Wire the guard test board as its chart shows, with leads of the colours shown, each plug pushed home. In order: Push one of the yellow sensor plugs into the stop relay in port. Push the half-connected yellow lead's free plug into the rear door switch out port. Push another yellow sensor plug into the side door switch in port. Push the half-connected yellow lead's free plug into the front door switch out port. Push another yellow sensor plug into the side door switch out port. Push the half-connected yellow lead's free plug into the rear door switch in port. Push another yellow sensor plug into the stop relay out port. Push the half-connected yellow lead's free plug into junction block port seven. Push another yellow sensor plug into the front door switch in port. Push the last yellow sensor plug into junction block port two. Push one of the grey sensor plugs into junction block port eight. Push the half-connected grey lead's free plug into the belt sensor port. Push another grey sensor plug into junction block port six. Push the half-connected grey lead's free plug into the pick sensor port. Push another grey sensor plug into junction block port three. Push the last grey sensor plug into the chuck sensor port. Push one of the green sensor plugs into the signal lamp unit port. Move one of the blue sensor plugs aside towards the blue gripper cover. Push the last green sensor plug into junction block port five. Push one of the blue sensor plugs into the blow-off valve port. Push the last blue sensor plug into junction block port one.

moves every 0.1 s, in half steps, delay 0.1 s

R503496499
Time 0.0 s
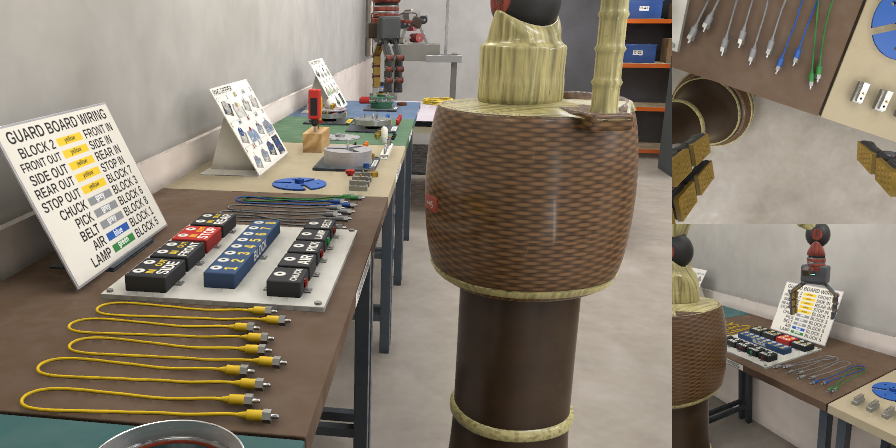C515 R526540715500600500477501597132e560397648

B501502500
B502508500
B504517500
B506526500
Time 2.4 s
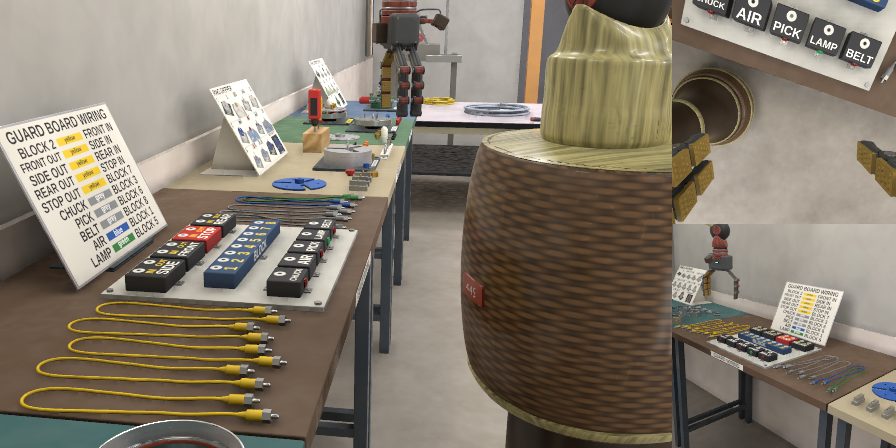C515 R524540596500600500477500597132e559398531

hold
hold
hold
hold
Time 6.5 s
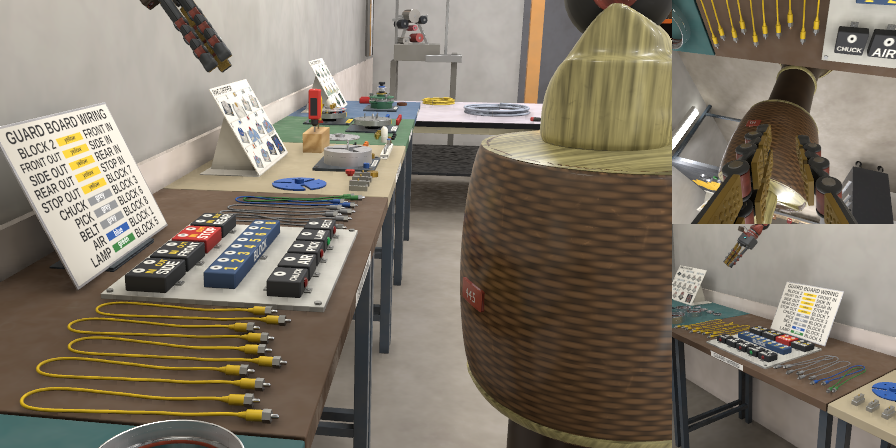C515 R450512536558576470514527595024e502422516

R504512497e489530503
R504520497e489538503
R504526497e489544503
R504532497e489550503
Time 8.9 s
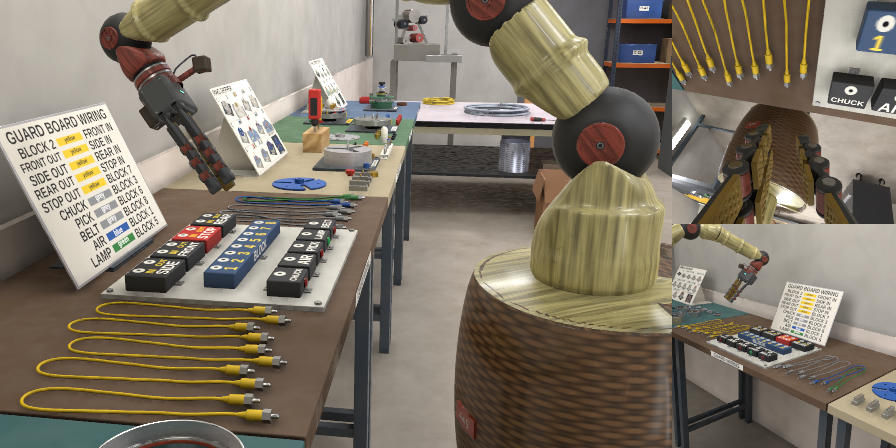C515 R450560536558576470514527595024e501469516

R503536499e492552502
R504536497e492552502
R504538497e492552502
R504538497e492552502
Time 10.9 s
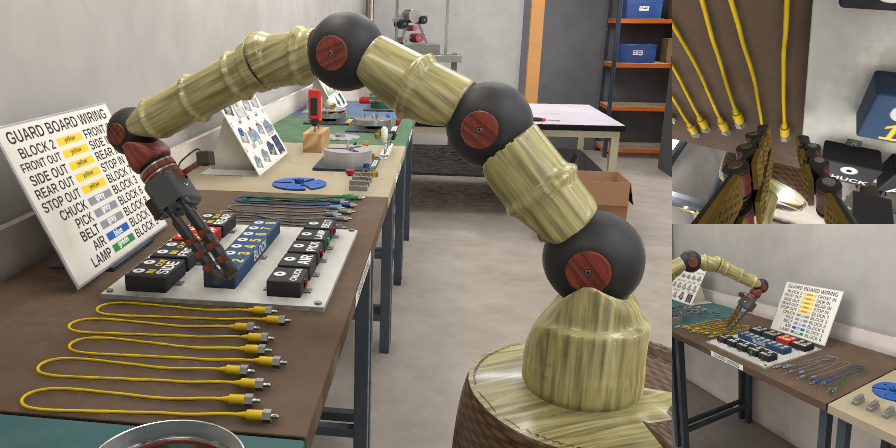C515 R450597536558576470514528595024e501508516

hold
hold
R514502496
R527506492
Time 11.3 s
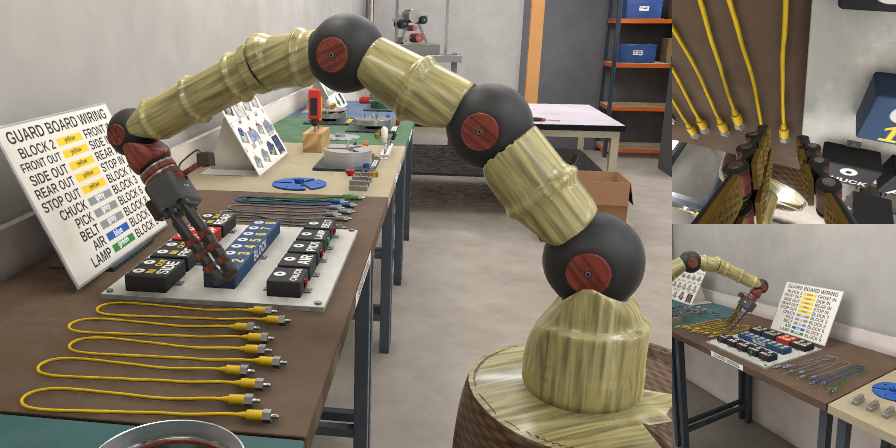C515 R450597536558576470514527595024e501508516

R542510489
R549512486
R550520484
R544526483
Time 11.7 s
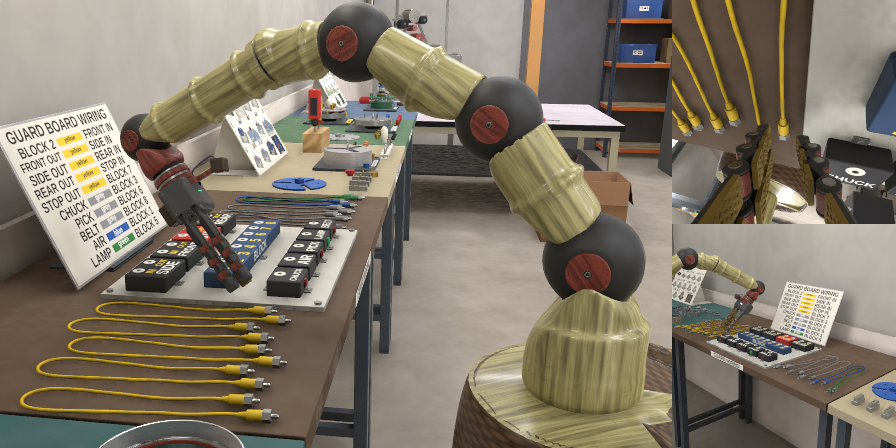C515 R457600534558576470514528595024e506504515

R528528486500502500500
R513524489
R505520491
R502518492
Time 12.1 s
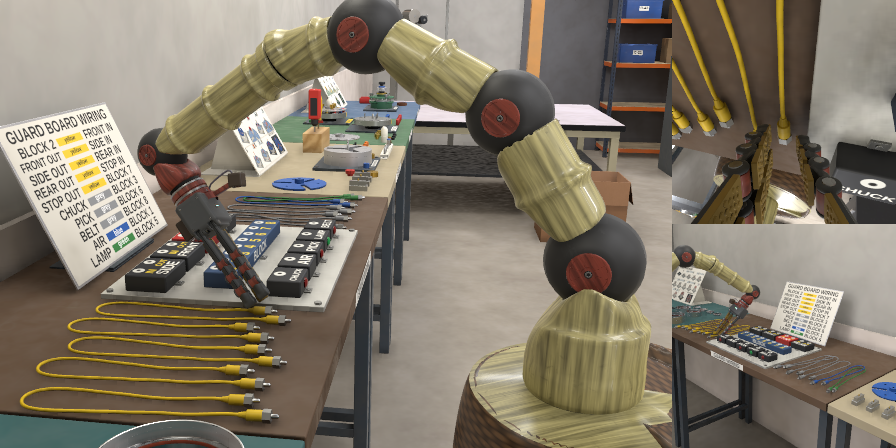C515 R463606531557576469515528595024e508502514

R501516494
R502512496
hold
hold
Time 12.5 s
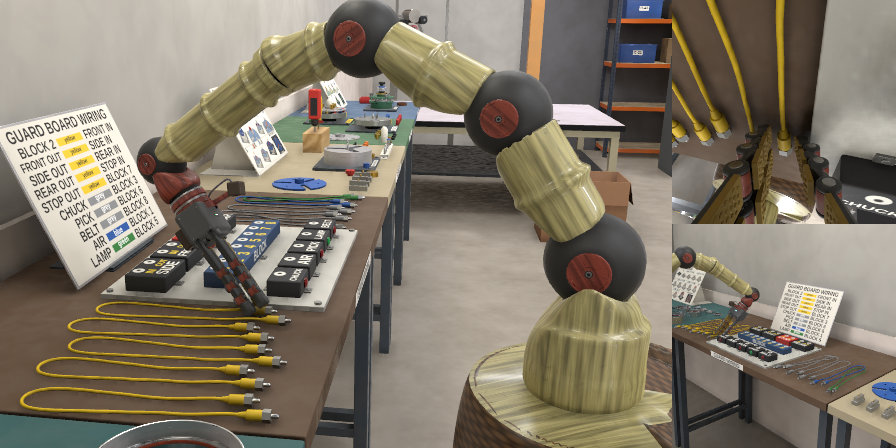C515 R463608530558576469515527595023e507503514

hold
R504504497
R503504499497500501476
hold
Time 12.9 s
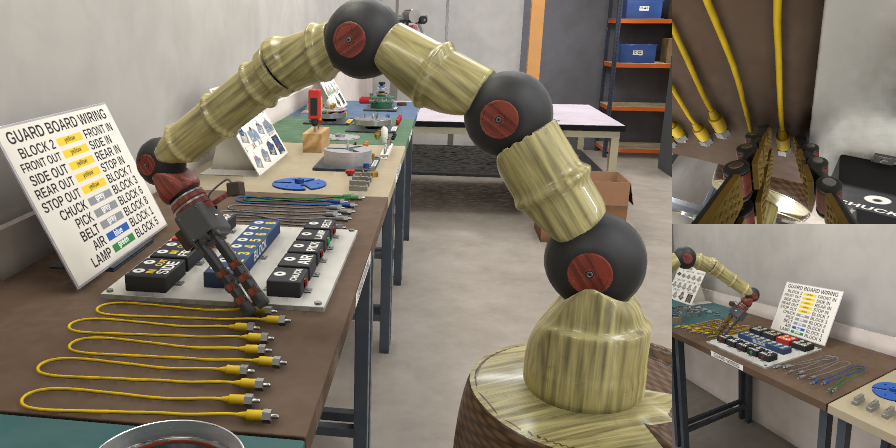C515 R463609531558576470515527595023e507503514

hold
R504502497
hold
hold
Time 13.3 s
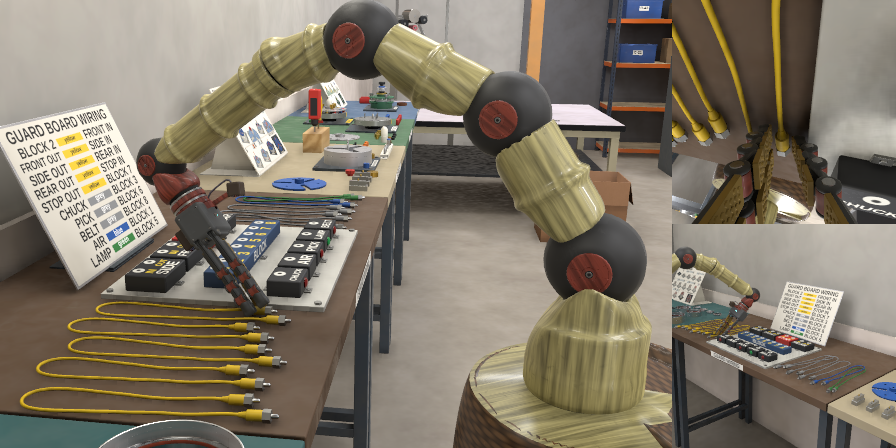C515 R463609531558575469515528595021e506504514

hold
R504502502502500501500
hold
hold
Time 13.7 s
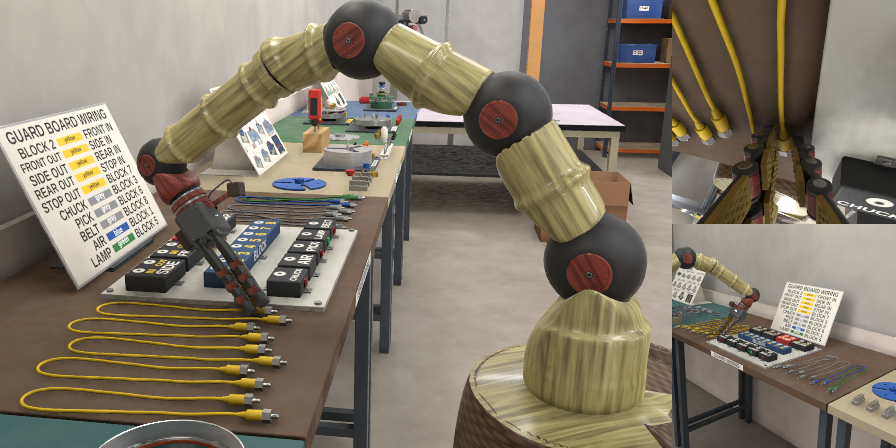C515 R463609530558575468515528595013e507504514

hold
hold
hold
hold
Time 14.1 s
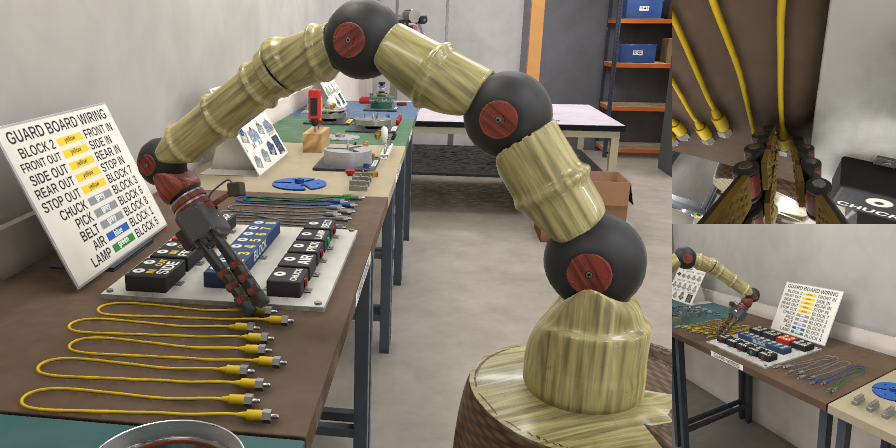C515 R463609530558575468515529595012e507504515

hold
hold
hold
hold
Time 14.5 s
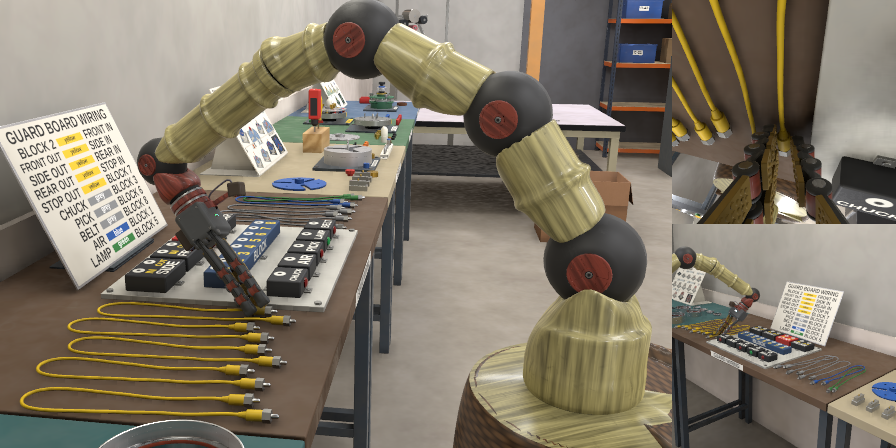C515 R463609530558575468515529595012e507504515

R501480507504500502500
R498458512503500506500
R495428518506504517500
R494414524509506530500
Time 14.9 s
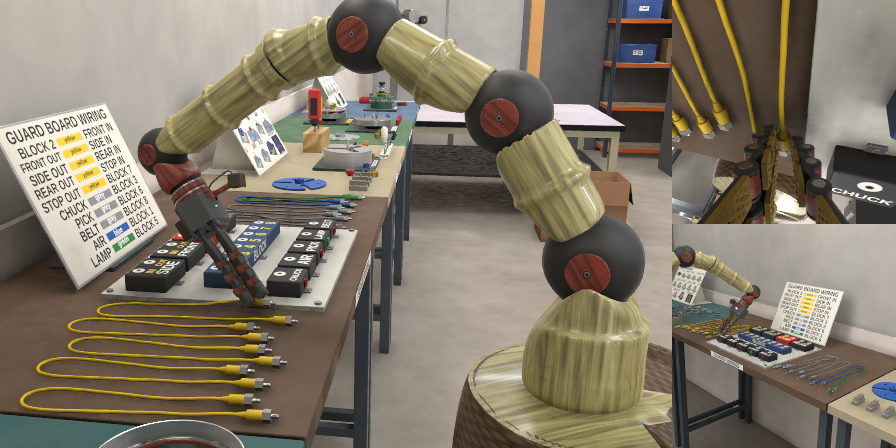C515 R462604532555577469514528595012e508502514

R488412534512506536500
R483422543511506538500
R474438552509506537500
R471446562509506537500
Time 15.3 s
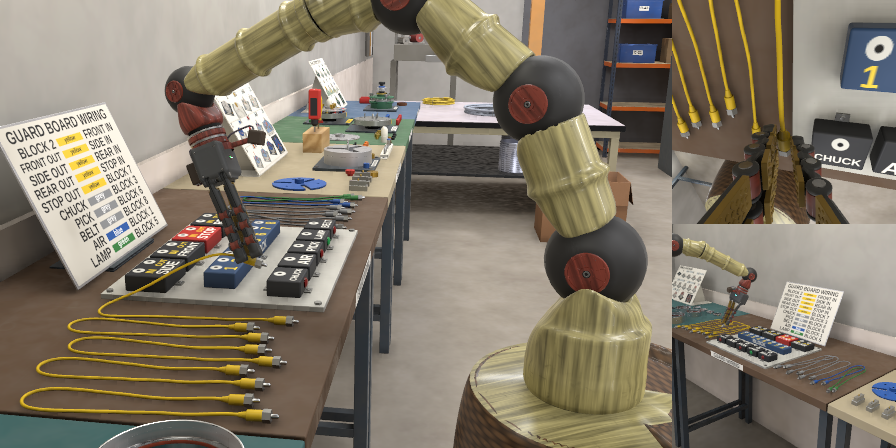C515 R459588540533591474512524596012e522488512

R469456565512506536500
R468462567512506536500
R470470568511506538500
R469476569511506538500
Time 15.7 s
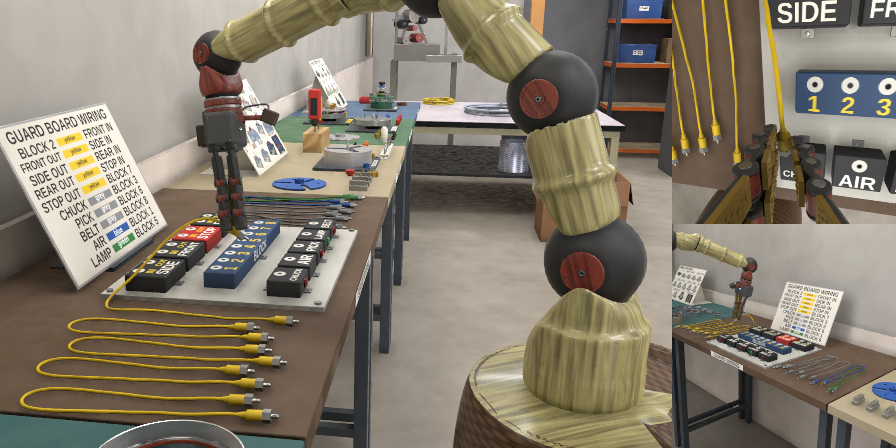C515 R452580554508598479511520597012e531483513

R468484571513506539500
R465488572513506539500
R465490572513508539500
R465492572513508539500
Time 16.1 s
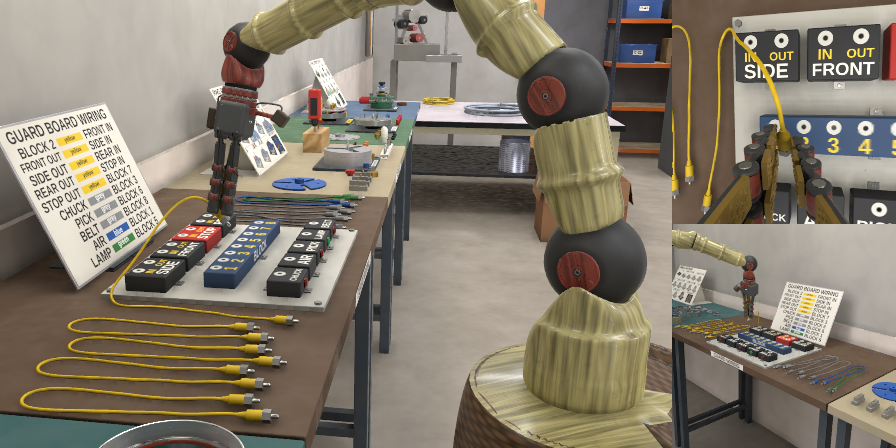C515 R445577569481597487510515598012e537481515

R465494572513506539500
R463496571513506539500
R463496571511506538500
R465498572511508538500
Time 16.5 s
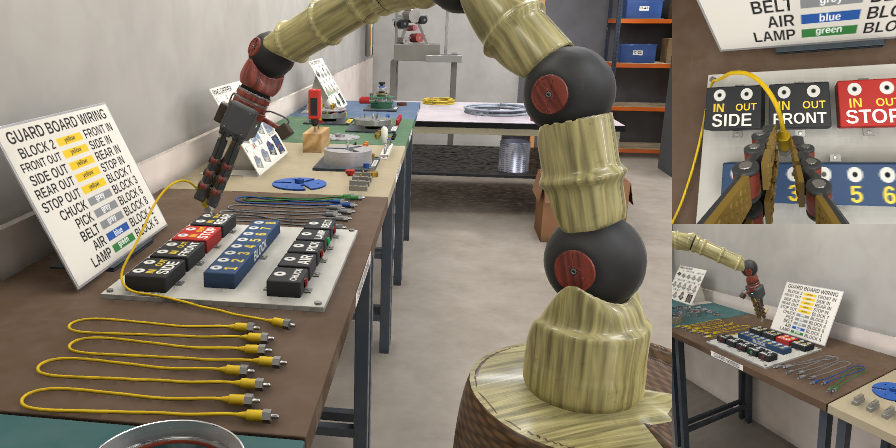C515 R437577584455589496511510599012e541481518

R465498572513508539500
R465500568513506539500
R468506562512506536500
R472516555509506533500
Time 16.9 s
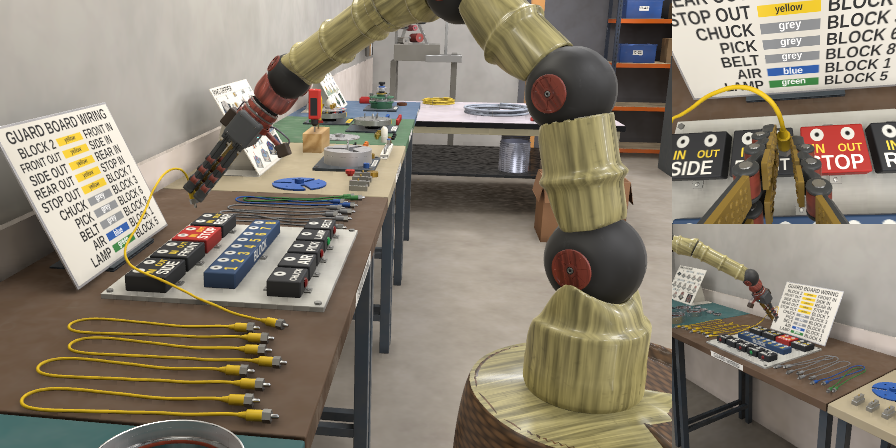C515 R429577598434575505514506599012e542485523

R476532548510506528500
R481546540507504524500
R490554522505504516500
R497550510
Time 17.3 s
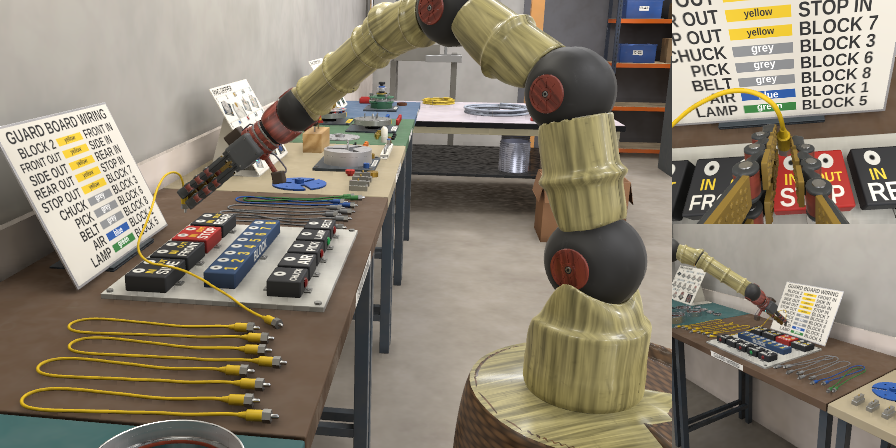C515 R424585608422562510516503599012e540493529

R501530498
hold
hold
hold
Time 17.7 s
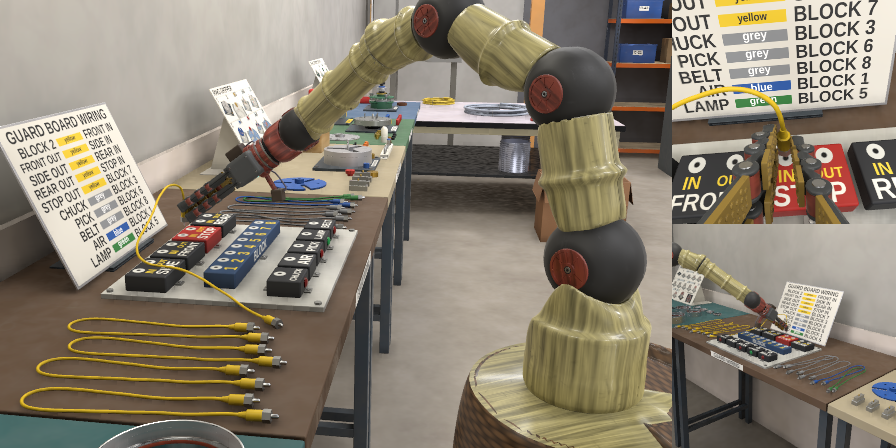C515 R424590609421560512517503598012e539497531

hold
hold
R496506500
R491516500
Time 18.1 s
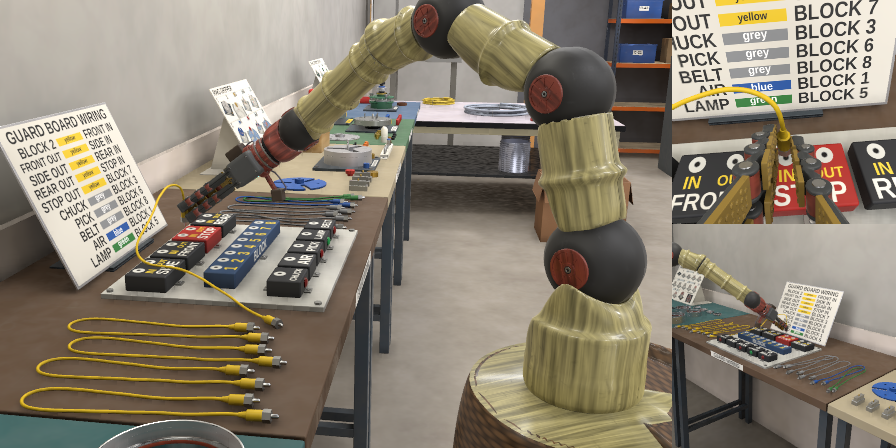C515 R424591609421560512517503599012e539497531

R494520499
R500514500502500501500
R504508497
R504506497
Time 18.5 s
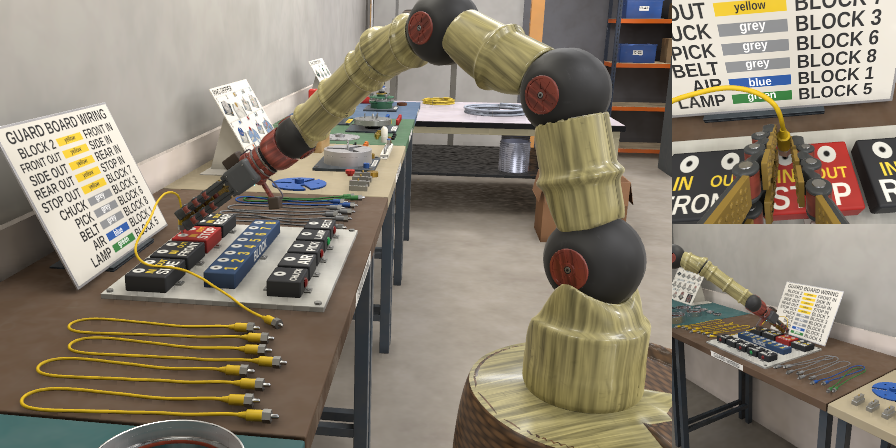C515 R422595609421560512517503599012e537500532

R504506497
R504508497
R503508499
hold
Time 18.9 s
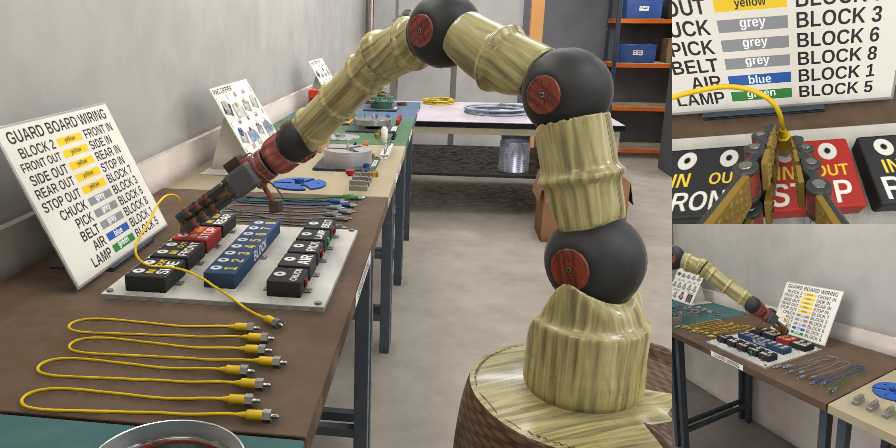C515 R423596609421560512517502599012e537501532

hold
R504512497
R504520497
R504526497
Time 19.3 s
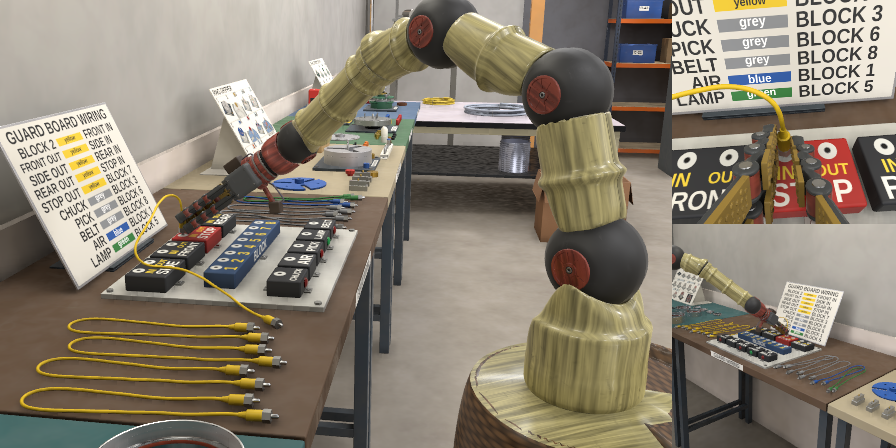C515 R423597609420559512517502599012e537501532

R505528498
R504528497
hold
R504512497
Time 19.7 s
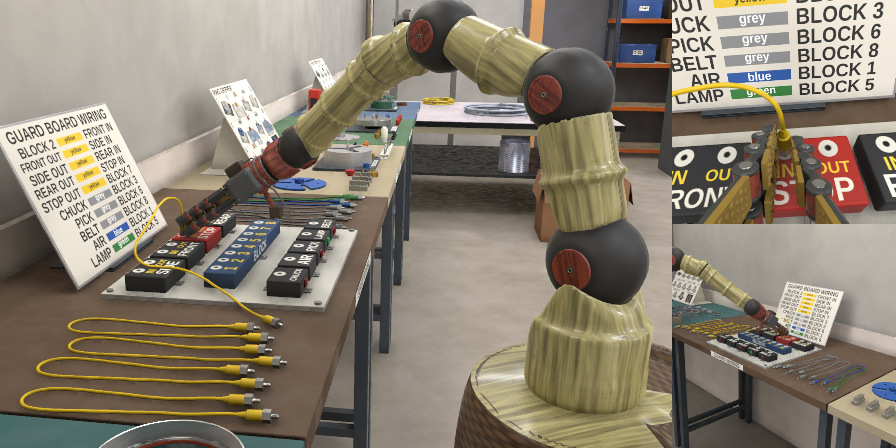C515 R423598609420558512516502599012e537503533

R504504497
R503498499
R501494498
hold
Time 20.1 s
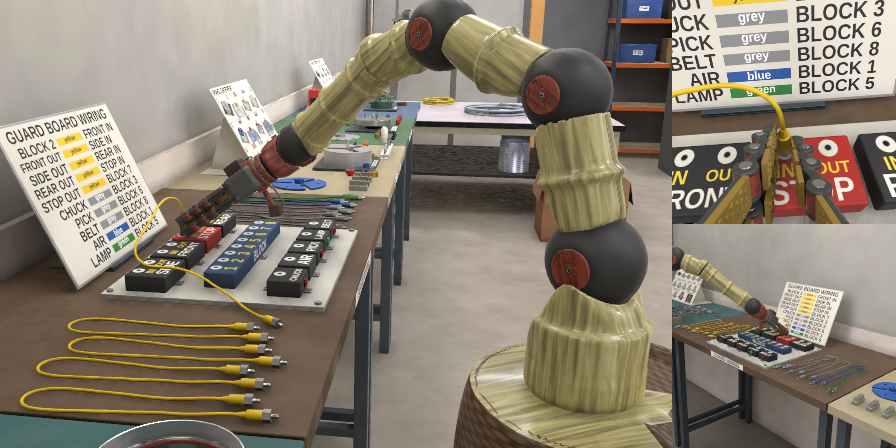C515 R422598609421560512516503599012e537502533

hold
R503494499500500500512
hold
hold
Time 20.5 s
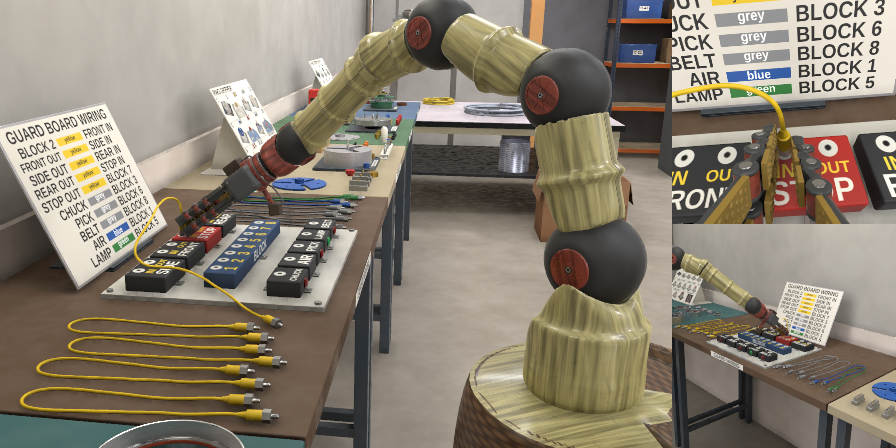C515 R422598609421561512517503599012e537501533

hold
hold
hold
R504494497
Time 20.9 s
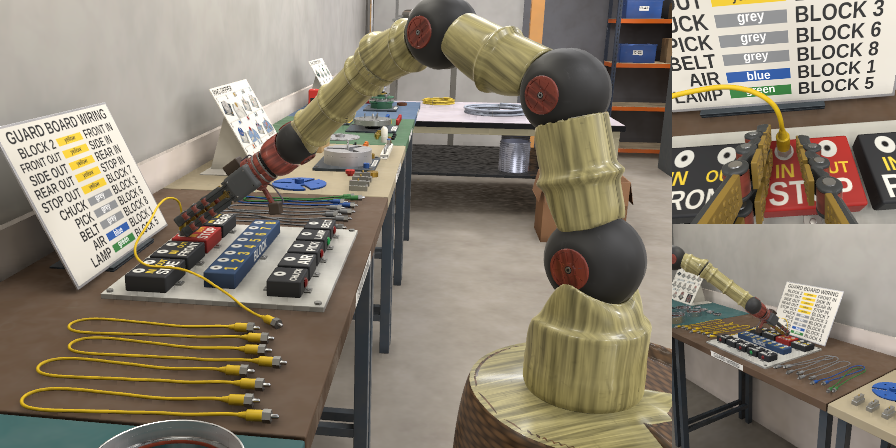C515 R422598609421560512517503599024e537501533

R512488495
R522476494
R533462493
R538450493
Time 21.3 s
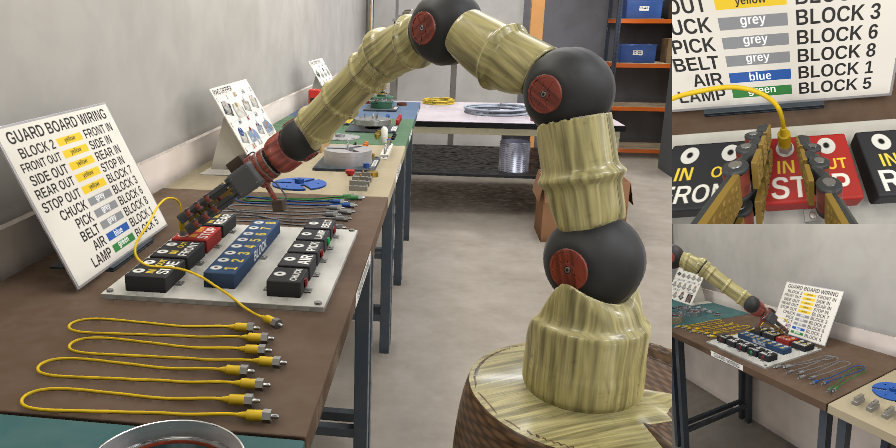C515 R425595608421560512517503599024e538500532

R535438494493498496500
R526428494487498491500
R517428498481498485500
R516438493478498481500
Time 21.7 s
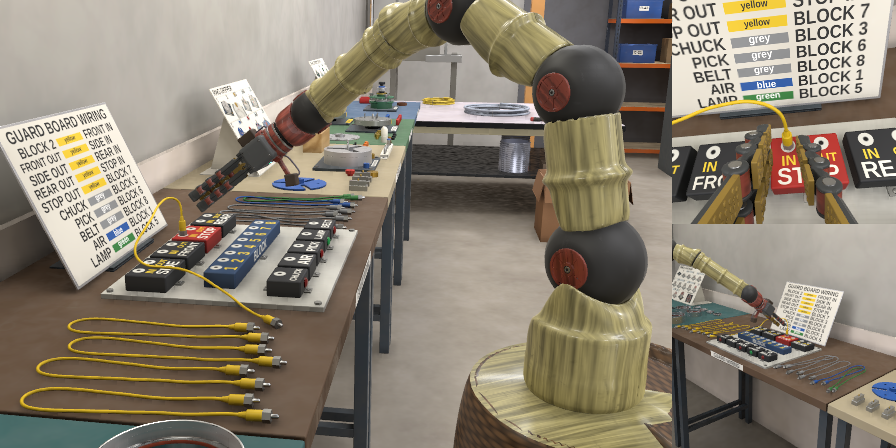C515 R431582607423564508516507598024e543492529

R520446479475500479500
R528452461474500477500
R535468441473500474500
R538486432471502470500
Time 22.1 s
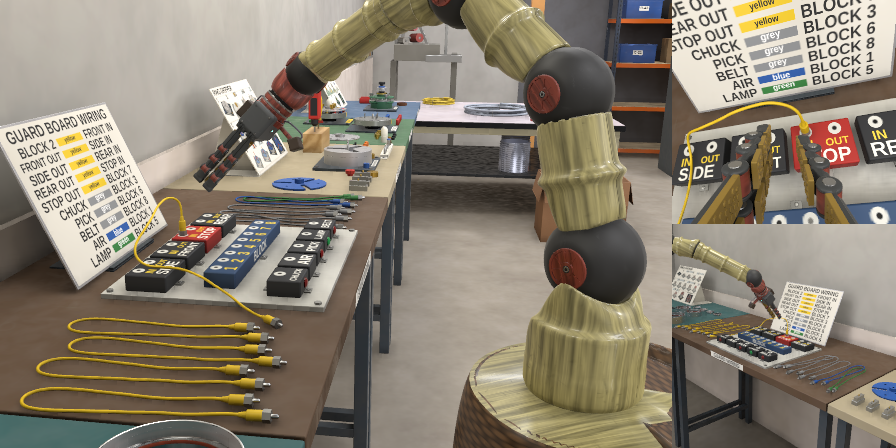C515 R435573602434575496518522596024e544486528

R538504427469502469500
R536512426471502470500
R534514425472502468500
R535514423473502467500
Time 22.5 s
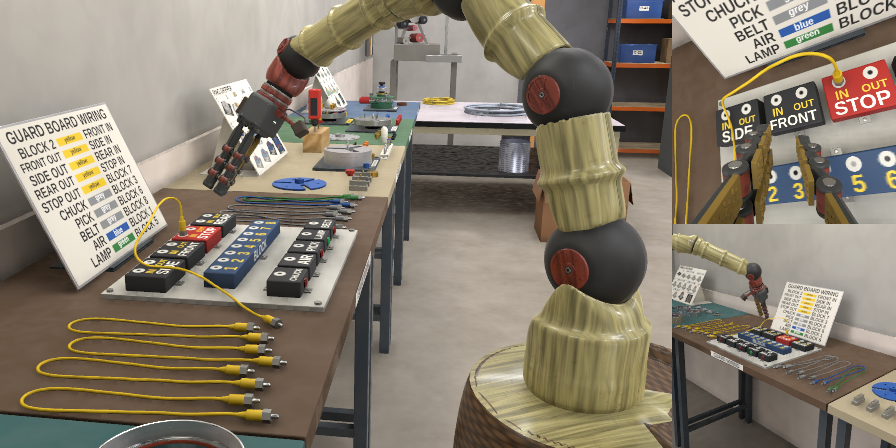C515 R443574588450584481526536590024e544484525

R534512425474502465500
R534514425474504465500
R534516425476504464500
R537516424476504464500
